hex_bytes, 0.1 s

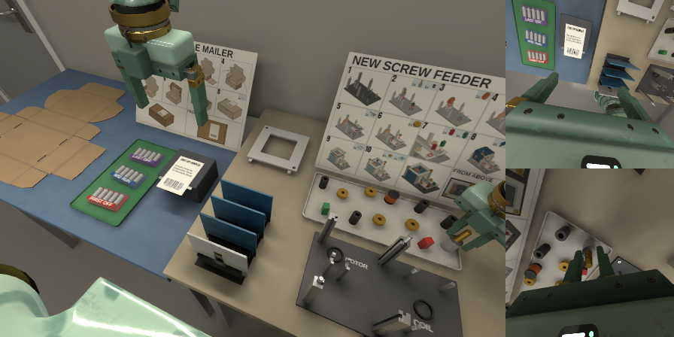R 431 478 217, 0 100 0, 39 0 -92, 26. L -138 249 344, 0 100 0, 92 0 -39, 110. Base. Camera 1383, 0 76 65, 100 0 0

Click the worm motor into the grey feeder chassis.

8067FE802800800800FDF800800800800800800000800800800
